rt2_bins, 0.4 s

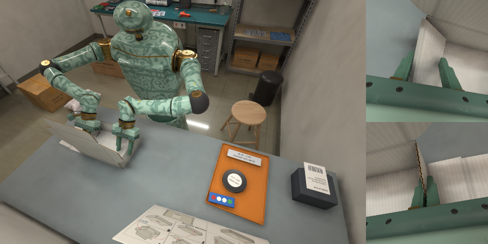R 598 -124 831, 65 0 -76, 0 -100 0, 3. L 587 100 856, 53 -4 -85, -1 -100 4, 47. Base. Camera 886 516 1534, -61 -24 -75, -34 94 -3

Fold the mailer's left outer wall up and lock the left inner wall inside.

0 128 128 128 129 128 128 255 126 132 113 132 136 128 166 128 128 128
